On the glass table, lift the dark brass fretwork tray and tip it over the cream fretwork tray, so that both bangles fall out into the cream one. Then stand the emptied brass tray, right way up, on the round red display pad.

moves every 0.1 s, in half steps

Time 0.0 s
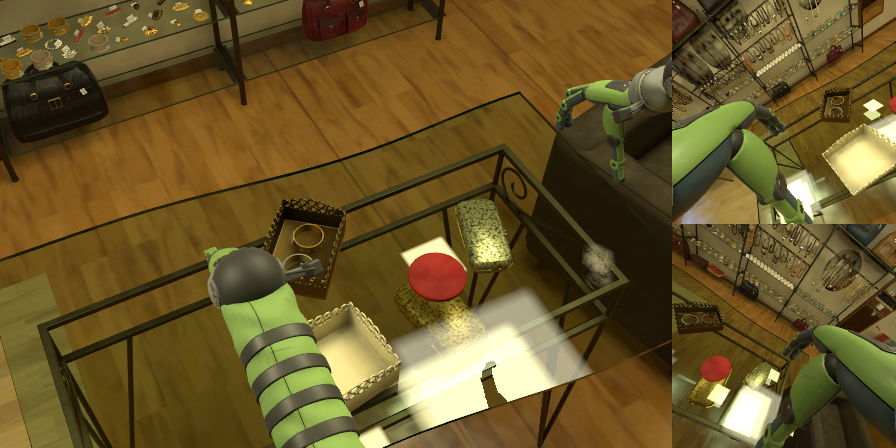C551 R602724473500600500455500590118t515472641i523610644m506610644e667690374 L467726396500600500544500410118t515527641i523390644m506390644e516690288

R502498498 L502498498m500501500
L502504504502502500500t500495502i500506500m500506500
L505512516t500489502i500512500m500512500
L508528538506506502500t500489501i500512500m500512500
L511546564510512502500t500492503i500512500m500512500
L513562582514516501500t500489501i500512500m500512500
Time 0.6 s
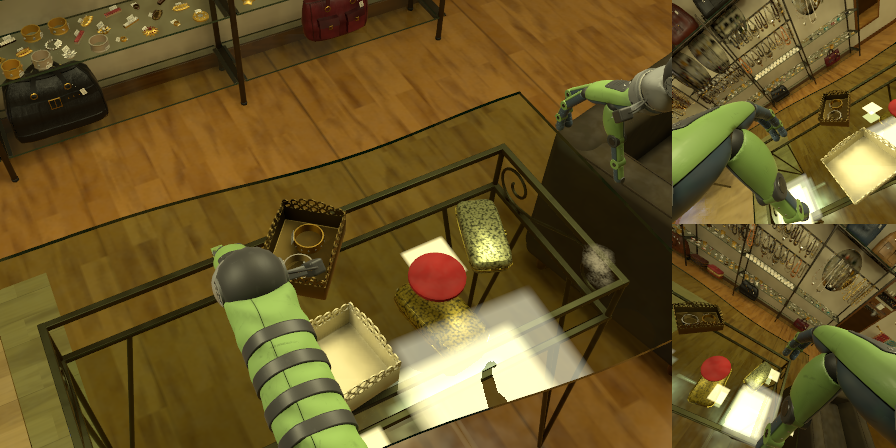C551 R602724473500600500455500590118t515472641i523610644m506610644e667690374 L468731402500600503541503409097t515516644i523404644m506404644e515690290

L514572592516518501500t500486501i500512500m500512500
L514576596516518501500i500512500m500512500
L514578596518520501500t500497499i500512500m500512500
L514578594518520501500t500497497i500512500m500512500
L514580592518520503500t500495499i500505500m500505500
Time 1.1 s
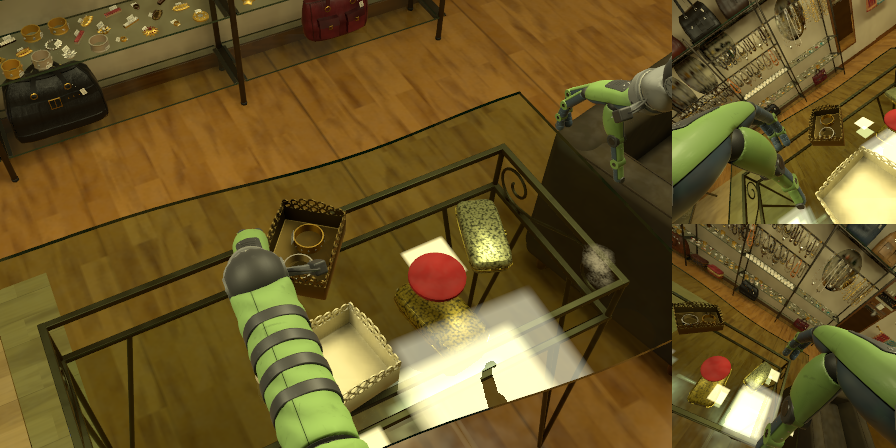C551 R602724473500600500455500590118t515472641i523610644m506610644e667690374 L471747424500599515528514405065t515504645i523425644m506425644e510695302

L514582592518520503500t500494501i500504500m500504500
L514584590520522503500t500490502
L512586588520522501500t500489501
L511586586522522501500t500497500i500504499m500502499
L511588586522524501500t500500499i500501500m500501500
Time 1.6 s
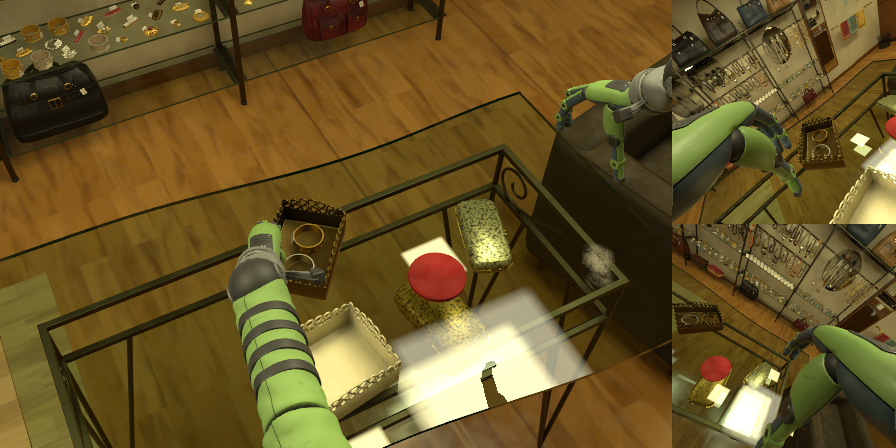C551 R602724473500600500455500590118t515472641i523610644m506610644e667690374 L473766445502596528511527405048t515492646i523430644m506429643e500705315

L511592582522524503500t500499500
L509596580524526503500t500493501i500502500m500501500
L509596578524526503500t500497500i500499500m500499500
L509598572524528501500t500499500m500499500
L509596566524528501500
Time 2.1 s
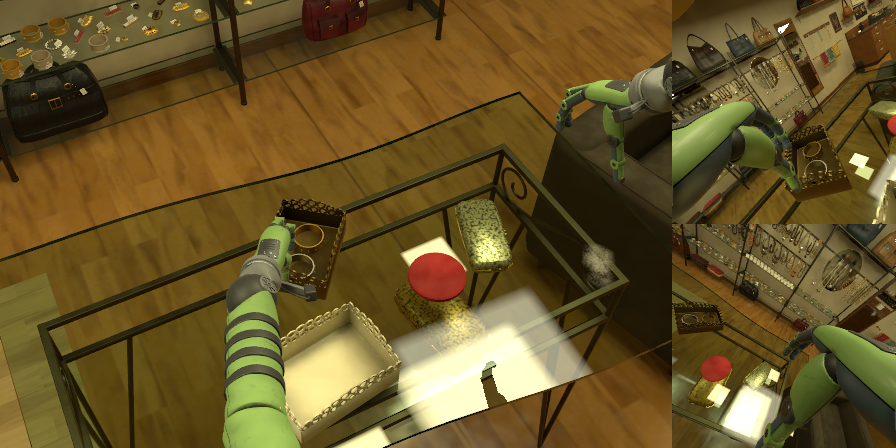C551 R602724473500600500455500590118t515472641i523610644m506610644e667690373 L476787464507590542492543410045t515489646i523430644m506429644e482728326

L504584552522524501500
L502562538518518501500
L501536520512510502500
L502516508
hold
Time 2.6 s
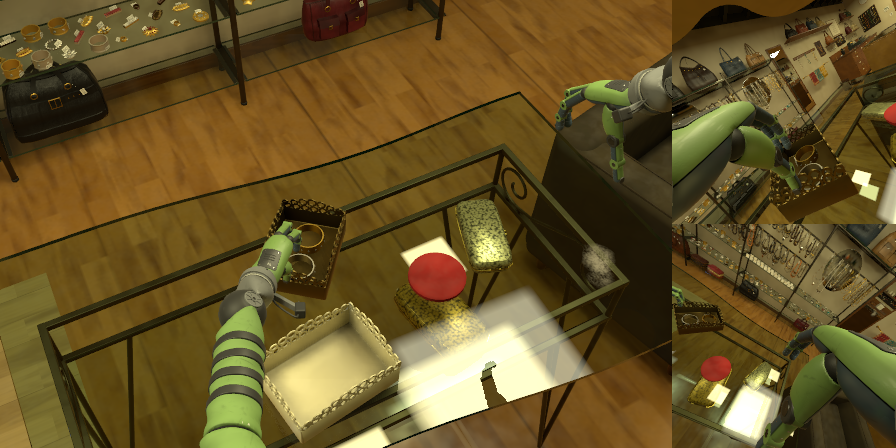C551 R602724473500600500455500589118t515472641i523610644m506610644e667690373 L476800472512585551480553417045t515489646i523429644m506429644e473750330

hold
hold
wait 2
L506496498
hold
hold
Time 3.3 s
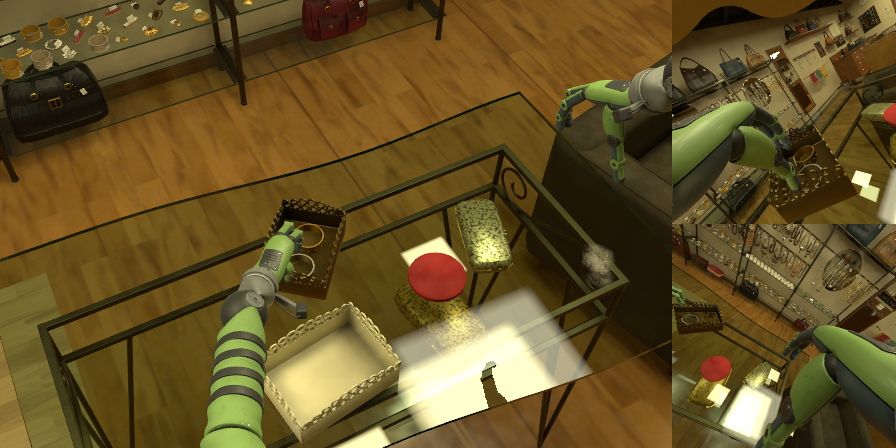C551 R602724473500600500455500590118t515472641i523610644m506610644e667690373 L477800472512585551480553417045t515489646i523429644m506429644e473750330

L502496498
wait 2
L500514500t500497500i500503500m500503500
L500534500500502498500t500495500i500505500m500505500
L500558500t500495500i500505500
L500570498t500495500i500505500m500505500
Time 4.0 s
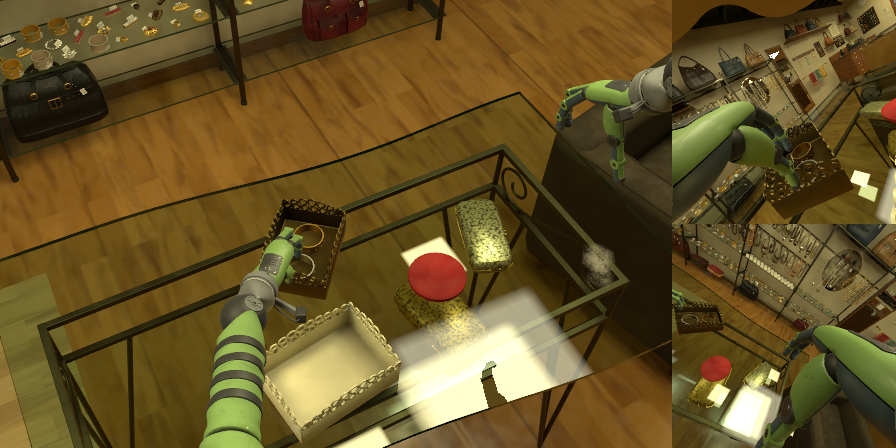C551 R602724473500600500455500590118t515472641i523610644m506610644e667690373 L477805473513585551480553417036t515484647i523434644m506433644e472754331

L502570498t500495500i500505500m500505500
L502564498t499495500i500505500m500505500
L502550498t499495500i500505500m500505500
L502534500t500495500i500505500m500505500
L502518500t500495500i500505500m500505500
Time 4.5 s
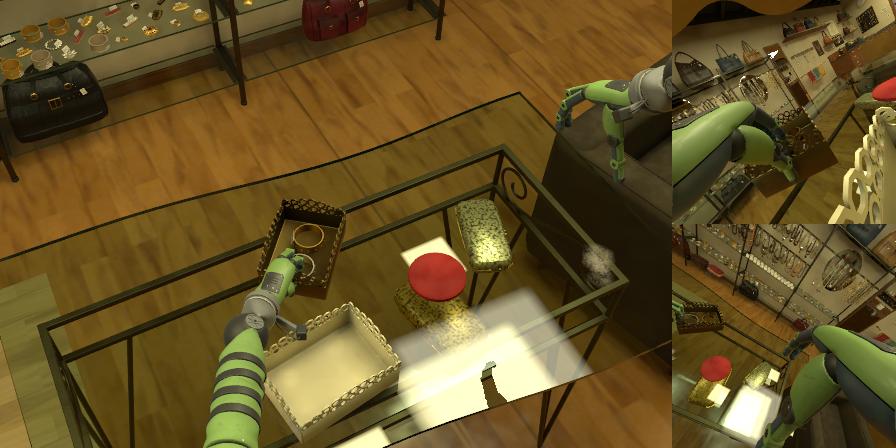C551 R602724473500600500455500590118t515472641i523610644m506610644e667690373 L477818473513585551480553417020t515476647i523442644m506441644e469763331

Lt500495500i500505500m500505500
Lt500496500i500505500m500505500
Lt500496500i500505500m500505500
Lt500496499i500505500m500505500
Lt500496499i500505500m500505500
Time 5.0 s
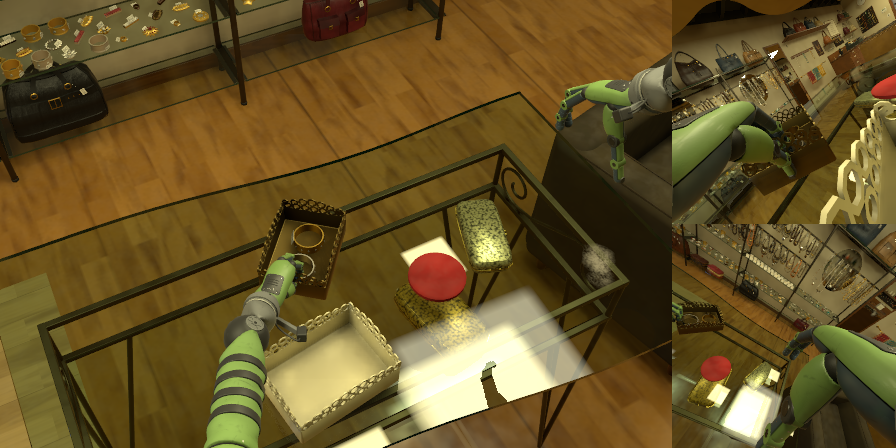C551 R602724473500600500455500590118t515472641i523610644m506610644e667690373 L477819473513585551480553417005t515470646i523450644m506449644e469764332

Lt500501500i500501500m500501500
Lt500494500i499505497m500502498
Lt501487499i498508495m500504497
Lt501481499i497511495m500505497
L502498498
Lt502481498i497512495m500507497
Lt502482498
L502498498502500500500
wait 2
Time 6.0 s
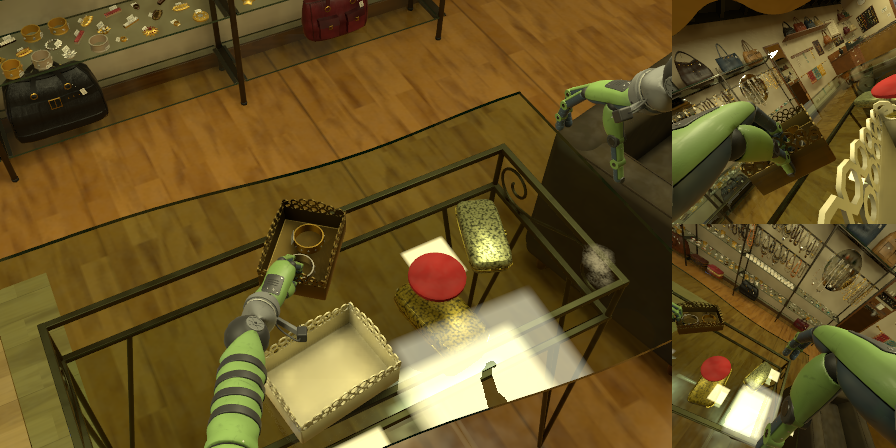C551 R602724473500600500455500590118t515472641i523610644m506610644e667690373 L477820473513585551480553417002t514467646i522451644m506451644e469764331

L502486498
L502472498
L502444498504500500500
L500418496506500500500
L500392496510500498500
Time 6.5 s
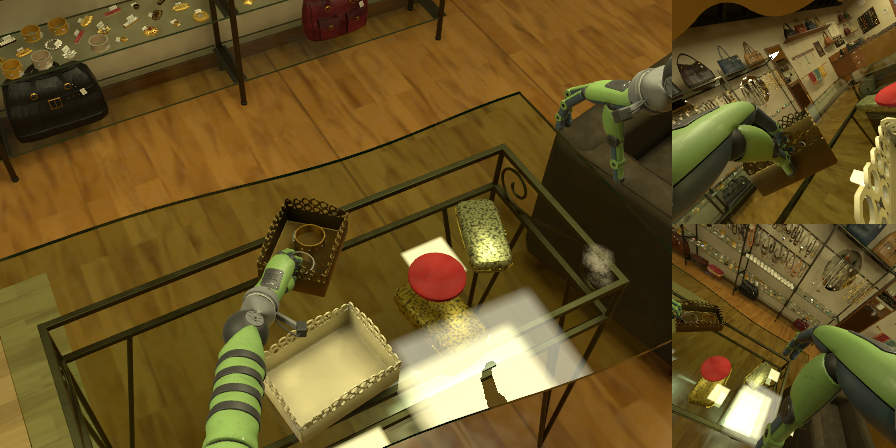C551 R602724473500600500455500590118t515472641i523610644m506610644e667690373 L477813473513584552481554418003t514469646i522451644m507450644e470760330

L502380490512500498500
L497392466508506500500t504481498i498510495m499509495
L489412436502516502500
L482436409492524502500
L482450393486530505500
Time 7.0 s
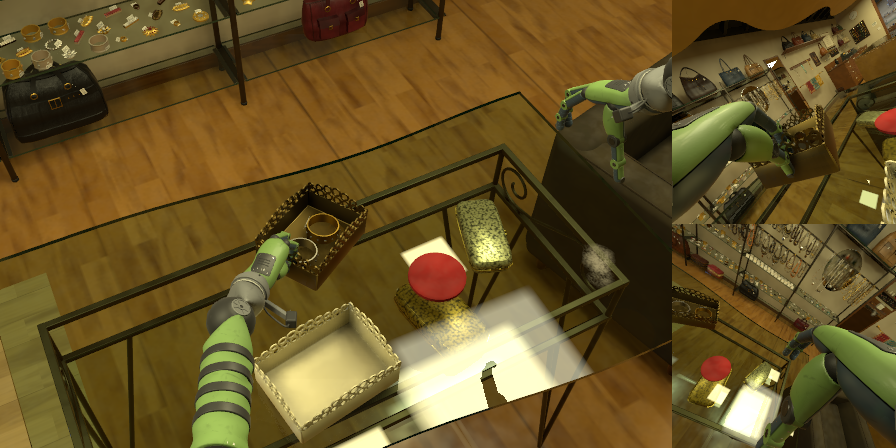C551 R602724473500600500455500589118t515472641i523610644m506610644e667690373 L475792464516584553474555421003t513468646i522452643m506449645e469748321

L481456385480532507500
L483456383478534509500
L483452385476534511500t505481499i498510496m499510494
L483450387477534513500
L483450387477532515500
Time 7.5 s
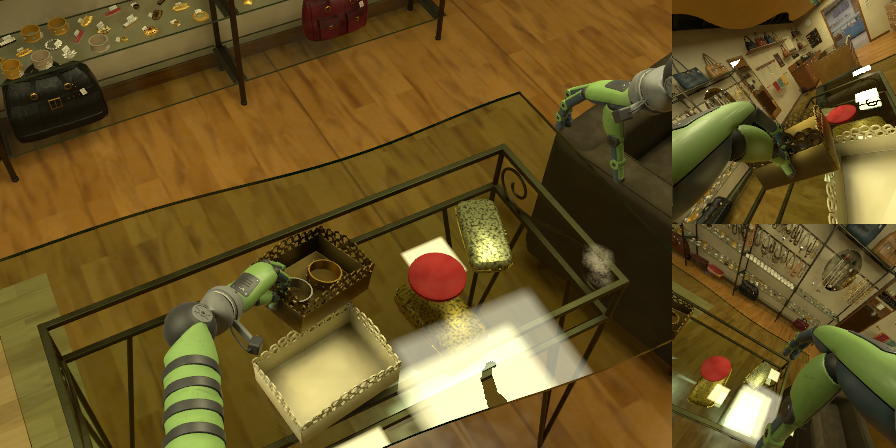C551 R602724473500600500455500590118t515472641i523610644m506610644e667690373 L472783438519592533451538422003t513468646i523452644m506449645e469737310

L485452386475532515500
L487452384477532517500
L487454386477532517500
L488458394479530517500
L490464406483526517500
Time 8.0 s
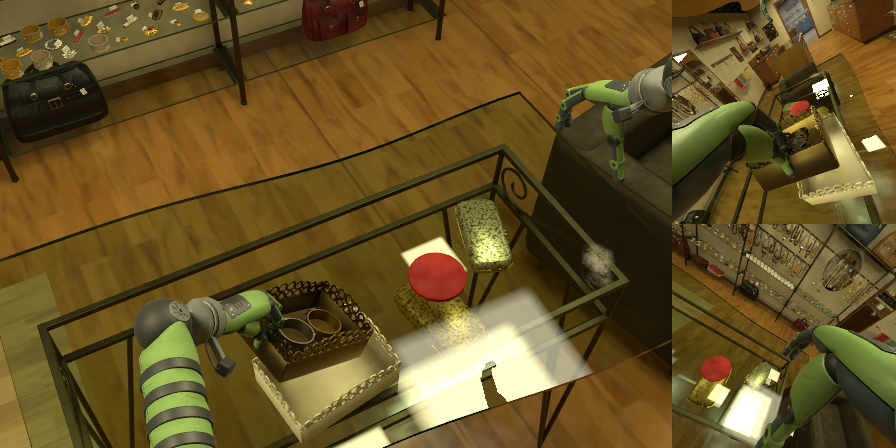C551 R602724472500600500455500590118t515472641i523610644m506610644e667690373 L468774413511599513429517431003t514468646i523452644m506449645e474726302

L493474428486520513500t506481499m500510494
L496482450490514508500
L499490474
hold
hold
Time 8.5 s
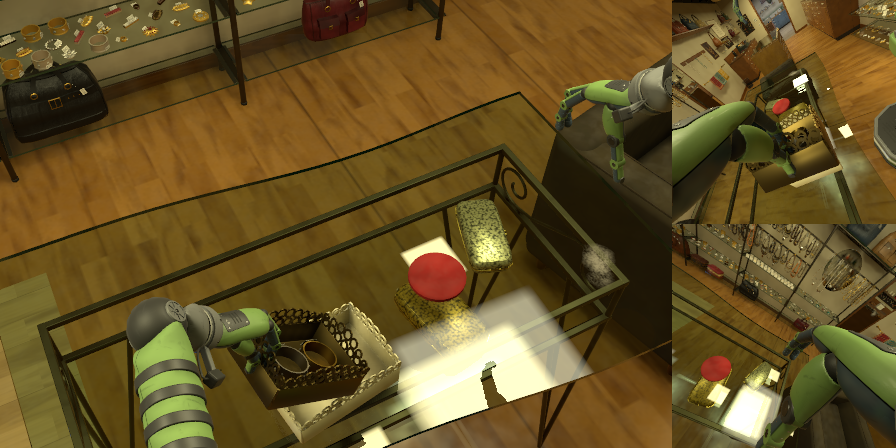C551 R602724473500600500455500590118t515472641i523610644m506610644e667690374 L466771402505600505422507438003t515468647i523452644m506450645e476722299

hold
L498488504498504502500
L492480510492508508500
L487470521487514519500
L485464527481516525500
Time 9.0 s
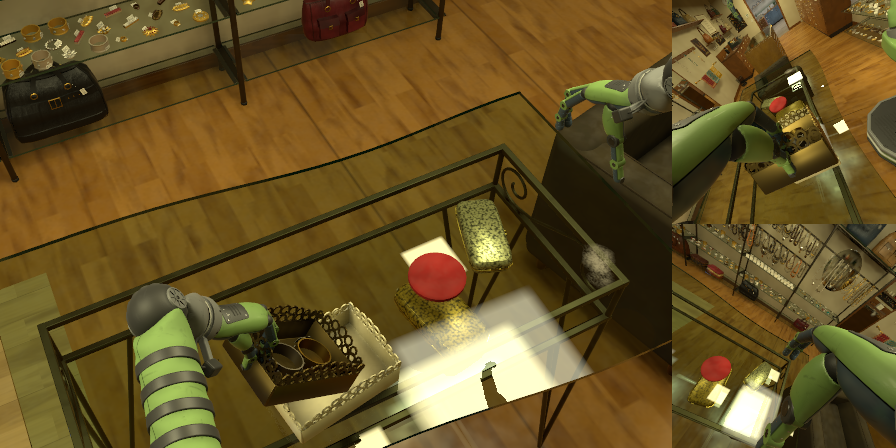C551 R602724472500600500455500590118t515472641i523610644m506610644e667690373 L465769403500600500419500441003t515468647i523451644m506450644e477723304

L487462531479518531500
L491462530479518533500
L495466530479520535500
L499470528481518535500
L505474528481518537500
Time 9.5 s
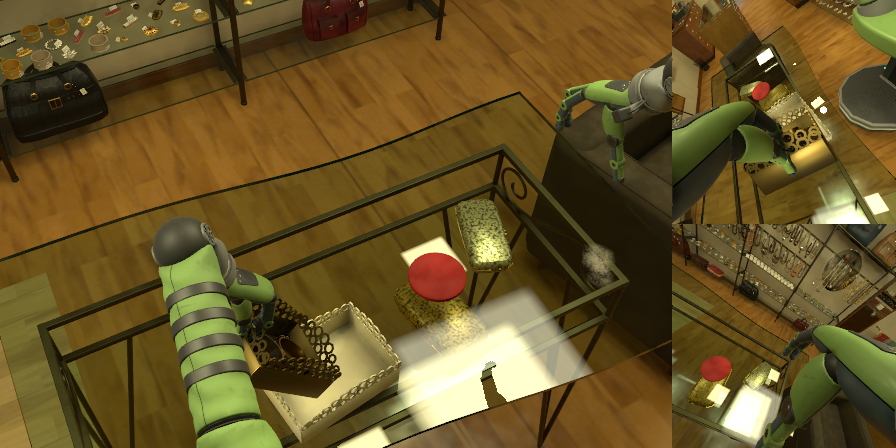C551 R602724473500600500455500590118t515472641i523610644m506610644e667690373 L461762410475596486416471455002t515468647i523451644m506450644e485724324

L509476526483518537500t503481498i498510495
L513480525484518539500
L513484523484518539500
L517486521486518539500
L519488519488518539500
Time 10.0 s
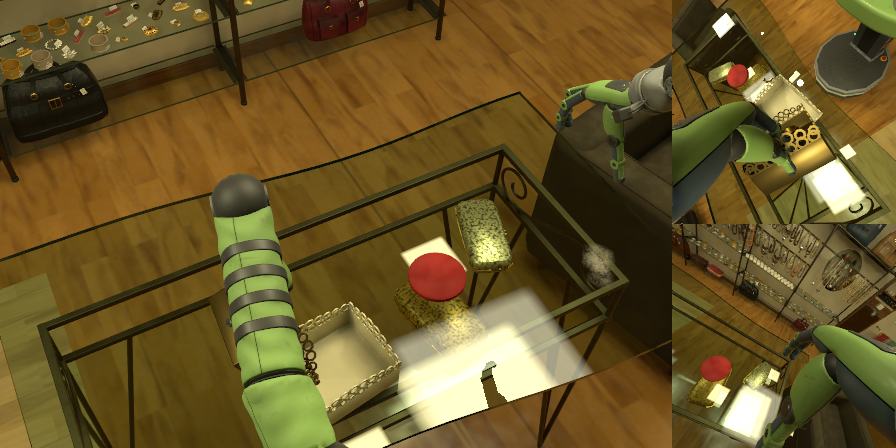C551 R602724473500600500455500590118t515472641i523610644m506610644e667690373 L461758415446582480423443472002t515467646i523451644m506450644e495722336

L525494517490518538500
L527496515490518540500
L533500515490518540500e524484505
L535504515492518540500
L541508514494518538500
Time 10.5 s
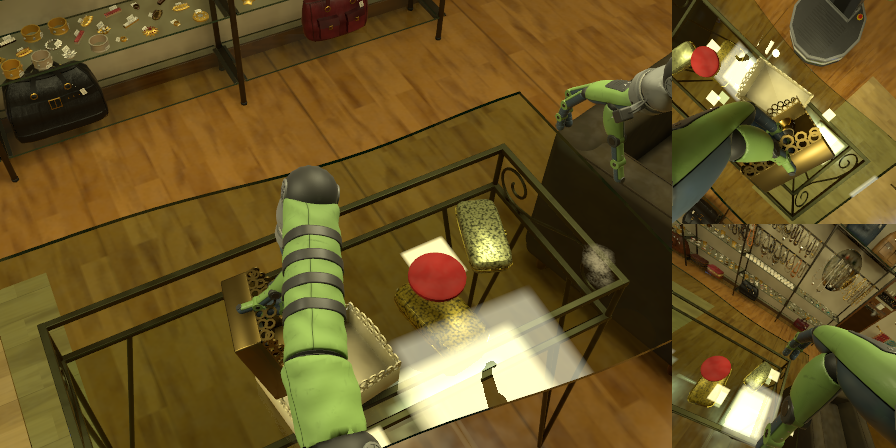C551 R602724473500600500455500590118t515472641i523610644m506610644e667690373 L465757419422560483442420487000t516466646i523451644m506451644e501718337

L543508512494518538500
L546508510496516538500
L546508508495514536500
L546504506497512532500
L542500504497510528500t502484498
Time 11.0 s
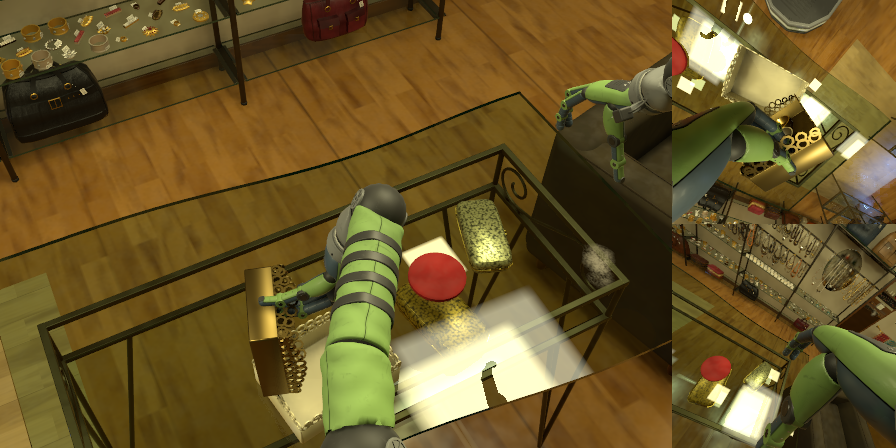C551 R602724473500600500455500590118t515472641i523610644m506610644e667690373 L474758423407535491465406496000t516465647i523451644m506451644e507713337

L540498502499508526500
L538500502499506524500
L536502503499504524500
L536502501499502524500
L536504501499502524500
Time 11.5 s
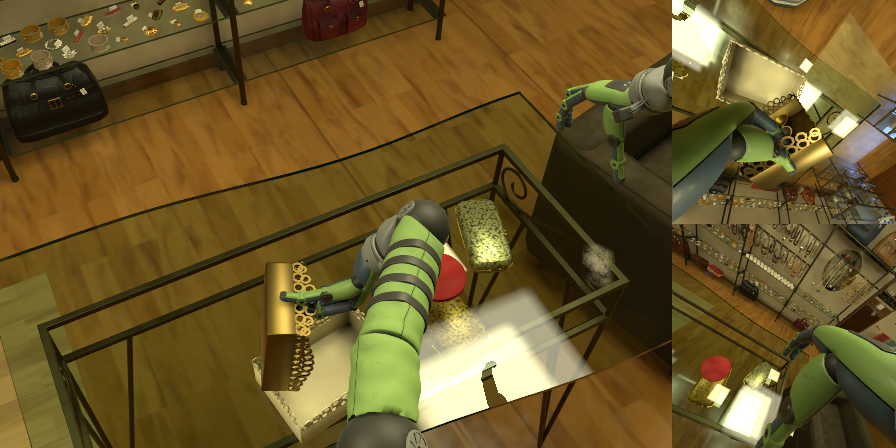C551 R602724473500600500455500590118t515472641i523610644m506610644e667690373 L482758424401516495484401499000t516465646i523451644m506450644e512711339

L538504498499502524500
L538506498499502526500
L538508498499500526500
L540510500499500528500
L542512498499500530500t501485498
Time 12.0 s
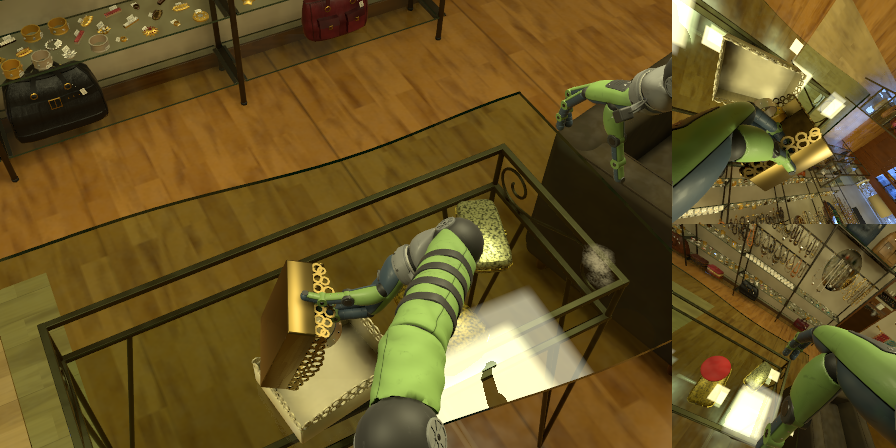C551 R602724473500600500455500590118t515472641i523610644m506610644e667690373 L490758424400498496502400500000t516465646i523450644m506450644e518712343

L544514500499500530500
L542516498499500530500
L534514499499500526500e535512531
L524510497499500520500e533506523
L514504497e523502513
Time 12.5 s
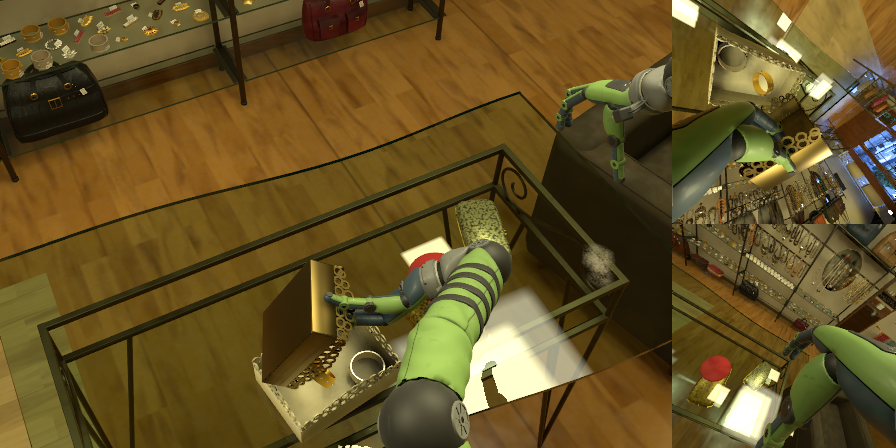C551 R602724473500600500455500590118t515472641i523610644m506610644e667690373 L498761425403478496522403501000t516465646i523450644m506450644e525714350

Le512502506
hold
hold
hold
hold
hold
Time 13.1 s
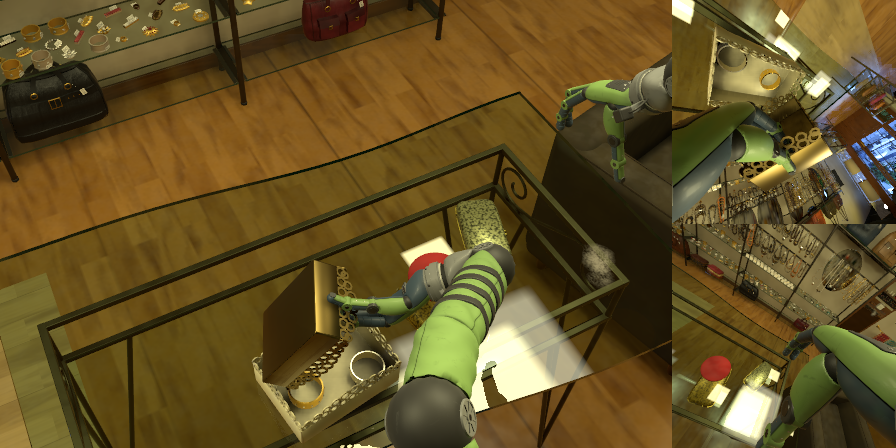C551 R603724473500600500455500590118t515472641i523610644m506610644e667690373 L499761425403476496524403501000t516465646i523450644m506450644e526714350

L498496496
L496498496
hold
L498498496
Lt500485498
hold
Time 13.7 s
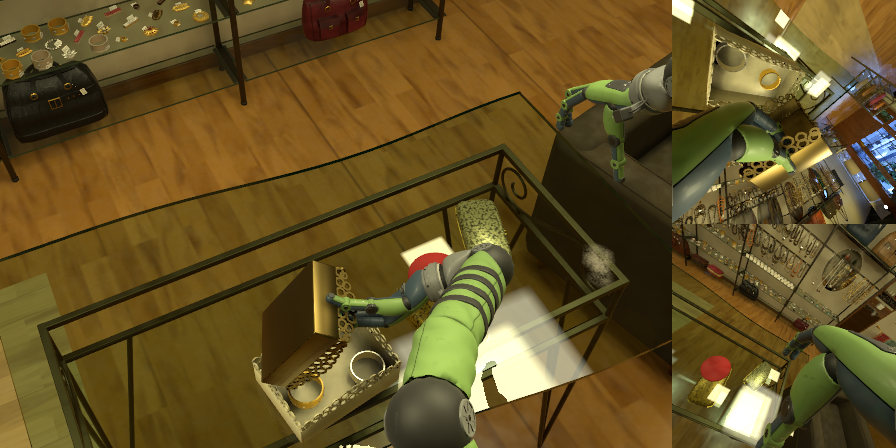C551 R602724473500600500455500590118t515472641i523610644m506610644e667690373 L498761425403476496524403501000t515465646i523450644m506450644e526714350

hold
L500490498500500494500
L500482498501500486500
L502468498503500474500
L502460498503500464500
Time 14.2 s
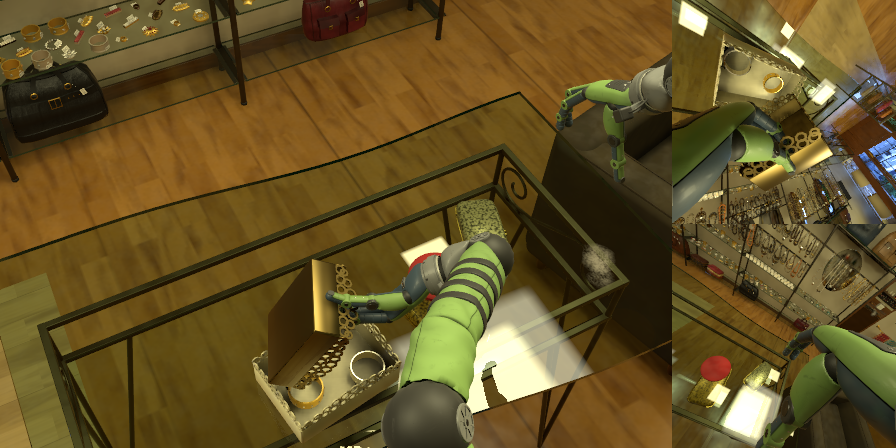C551 R602724473500600500455500590118t515472641i523610644m506610644e667690373 L499759425401487496513401500000t515465646i523450644m506450644e525712348

L504456502502498458500
L508460506502498454500
L510470510502496454500
L512478512502494456500
L515486515504490456500
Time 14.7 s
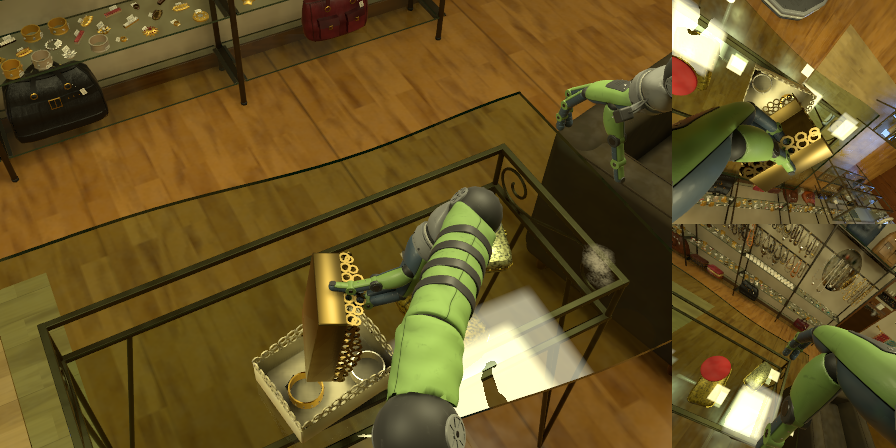C551 R602724473500600500455500590118t515472641i523610644m506610644e667690373 L501754427403522493478402499000t515465646i523451644m506450644e522710344

L517488519504490458500
L519488523506488458500
L519486525506486458500
L521486525506484458500
L519488525508484458500
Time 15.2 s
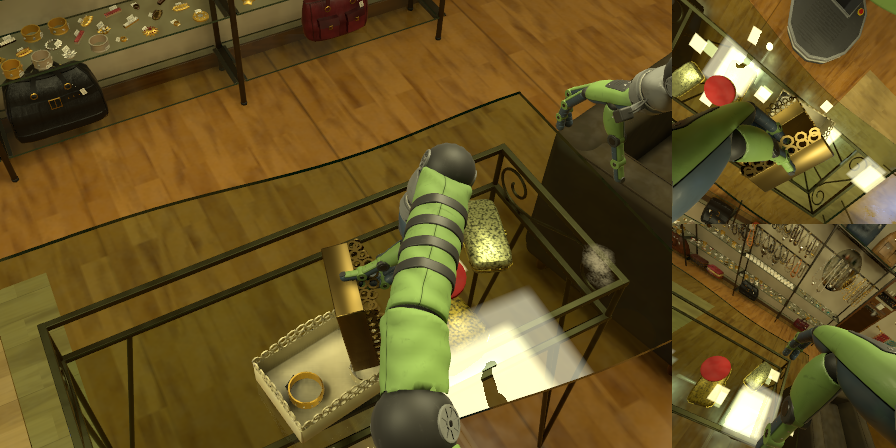C551 R602724473500600500455500590118t515472641i523610644m506610644e667690373 L506754432417553485448415491000t515465646i523451644m506450644e522715349

L519490525508482460500
L519492525510482460500
L519496525510482460500
L517500523512480459500
L517504521514480461500
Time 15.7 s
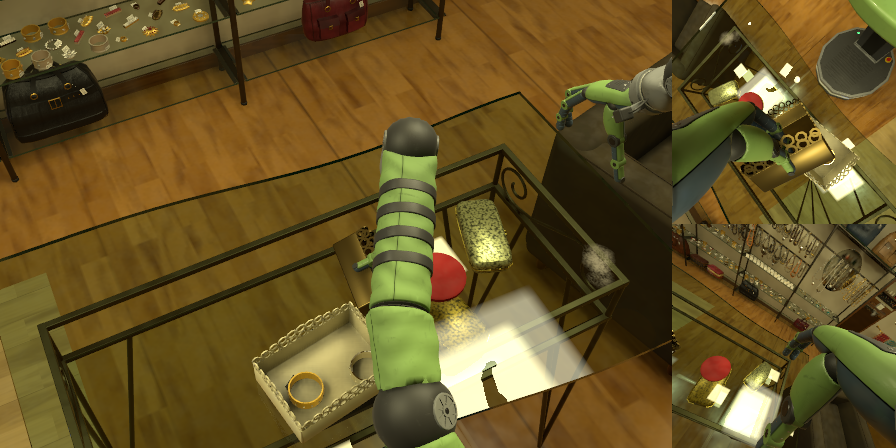C551 R603724473500600500455500590118t515472641i523610644m506610644e667690373 L511755438440577480427436476000t515466646i523451644m506450644e523723356

L515506521516480461500
L515510521516482461500
L515512521516482461500
L515516519518480461500e443516484
L517520517520480461500e431512473
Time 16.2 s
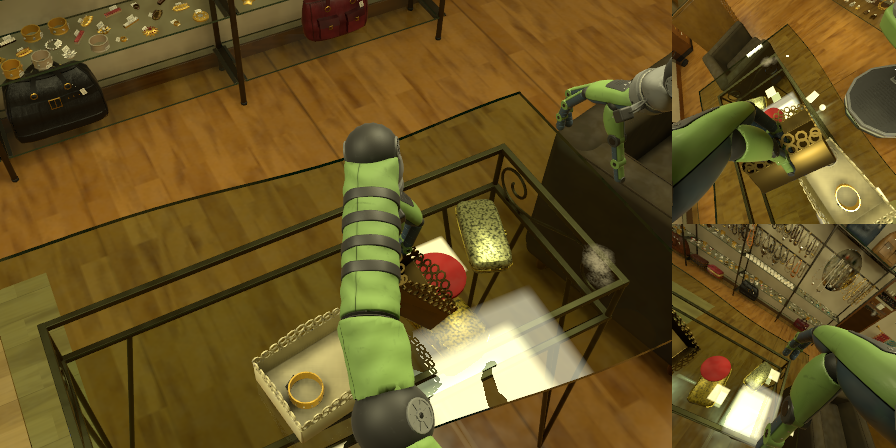C551 R603724473500600500455500590118t515472641i523610644m506610644e667690373 L516759444467593484417463458001t514466646i523451644m506450644e516727356

L517522517522480461500e424508463
L517526517523480463500e428508457
L521534519523480463500e428508455
L521542519525478465500
L523550521527476465500
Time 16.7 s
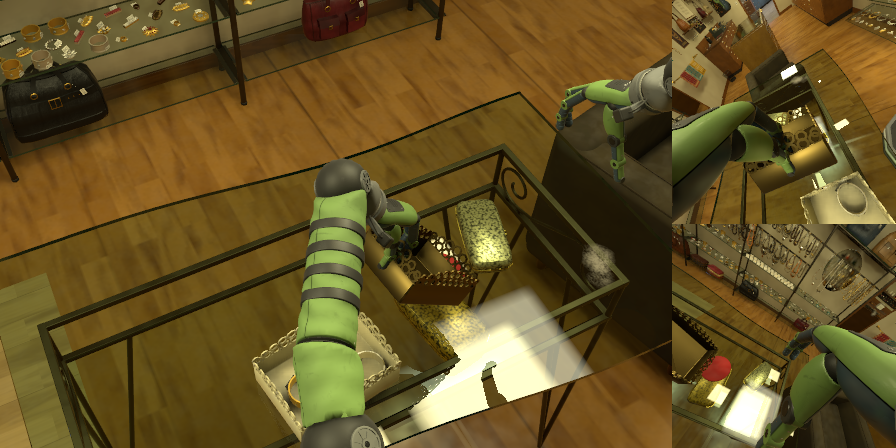C551 R602724473500600500455500590118t515472641i523610644m506610644e667690373 L521768449494600497420493441002t514467646i523451644m506450644e501728347

L525558521527476467500
L525566521529478467500
L525572521529478469500
L527580521531480469500
L529588521533480469500
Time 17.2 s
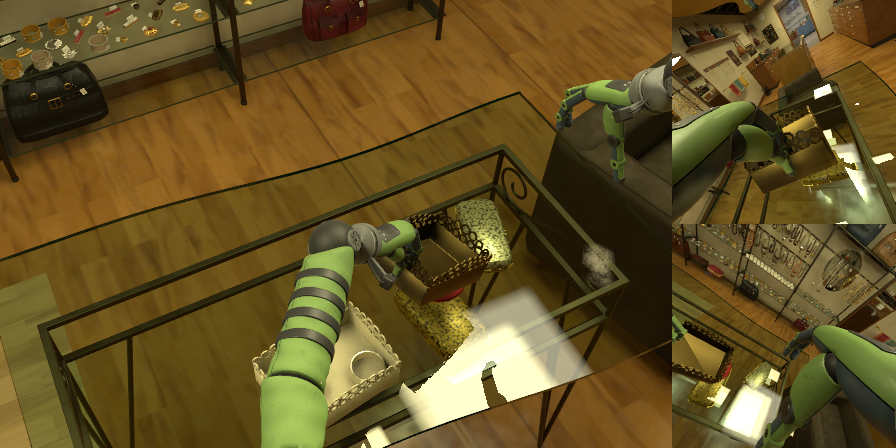C551 R602724473500600500455500590118t515472641i523610644m506610644e667690373 L528784456516597518433524430002t514467646i523451644m506450644e487733337

L529594521535482469500
L529600521535484471500t503483499i499510496m499511494
L529598521533488473500
L529592519529492479500
L521570513519494485500t503482499i497508497m499510494
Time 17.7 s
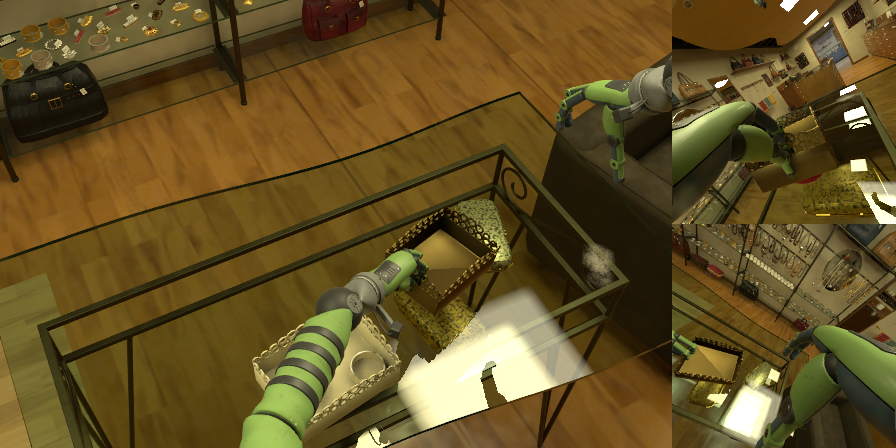C551 R602724473500600500455500590118t515472641i523610644m506610644e667690373 L535805462530586541447551432002t514468646i524452644m506450645e474753334

L514546507
L508522502
L504508500
L502500498504500498500i498509495
hold
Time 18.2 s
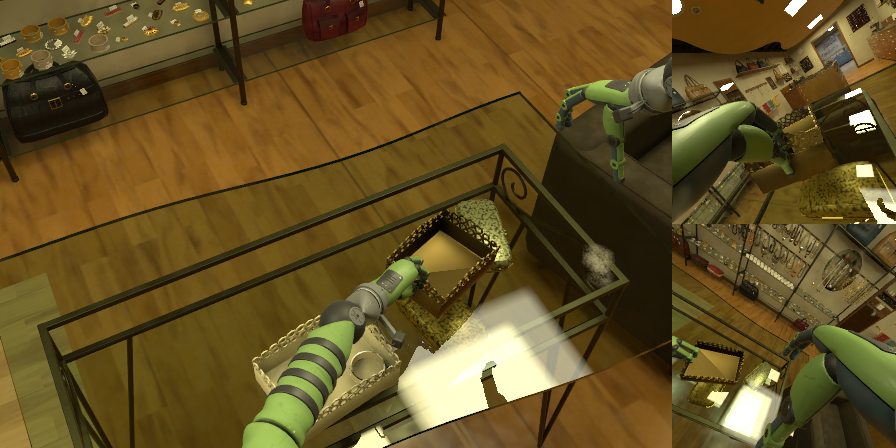C551 R602724473500600500455500590118t515472641i523610644m506610644e667690373 L536810463532584543449554433002t514468646i523452644m505450645e473760335

L500496498
L500498498502500496500
L500506500504500492500
L498516500508500488500
L496526502508500488500
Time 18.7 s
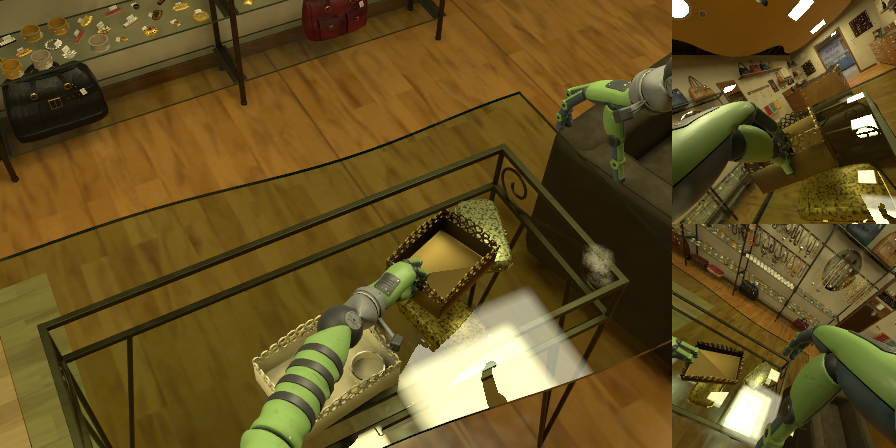C551 R602724473500600500455500590118t515472641i523610644m506610644e667690373 L536812464535582545451557434002t514468646i523452644m505450645e471764335

L496528502508500488500
L498524500t504481498
L502516498
L502508498
hold
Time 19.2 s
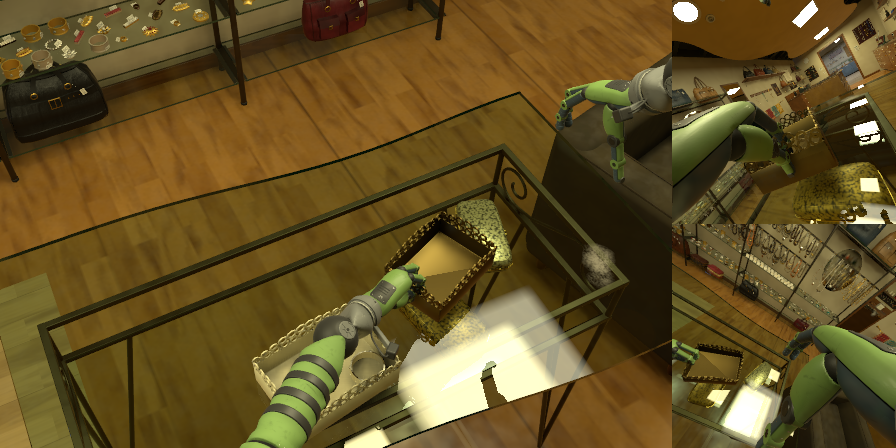C551 R602724473500600500455500590118t515472641i523610644m506610644e667690373 L536816464538580546453560435002t514468646i523451644m505450644e470774335

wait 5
L502496498
hold
hold
L502498498500500500500t502491500i499505498m500505497
Lt499500500i500501500m500500501
Lt500501500i500499500m500499500
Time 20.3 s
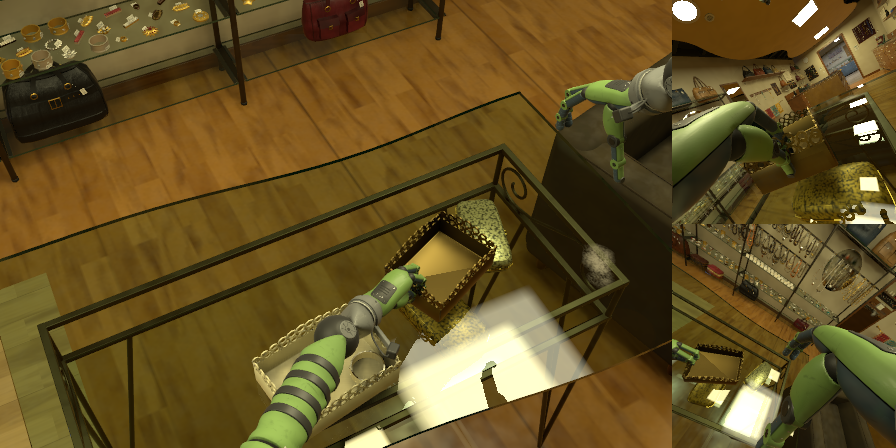C551 R602724473500600500455500590118t515472641i523610644m506610644e667690373 L536816464538580546453560435004t513469646i524451645m505449645e470773335

Lt500501500i500498499m500498499
Lt501502500i500498499m500498499
Lt500503500i500498499m500498499
Lt501509500i500491500m500492499
Lt501517500i499487500m501488499
